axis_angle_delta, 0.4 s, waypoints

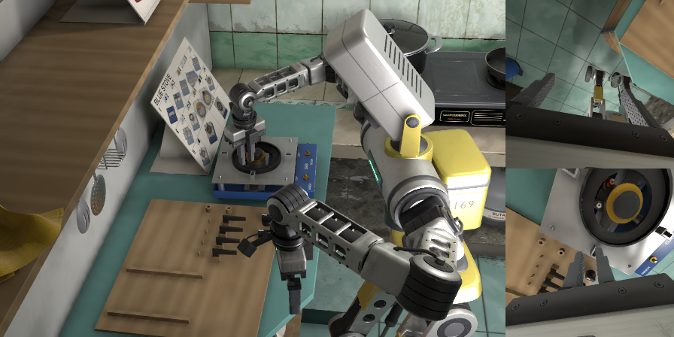R 368 -423 142, 1 -1 -100, -87 -49 -1, 20. L 340 250 321, 0 0 -100, 0 -100 0, 110. Base. Camera 467 1188 1338, -6 -79 -61, -99 11 -5

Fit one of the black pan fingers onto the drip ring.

right position: 5.8 13.8 0.0; rotation: 0.01 -0.03 1.00 19.2
left position: 0.0 0.0 0.0
base: 0.0 0.0 0.0
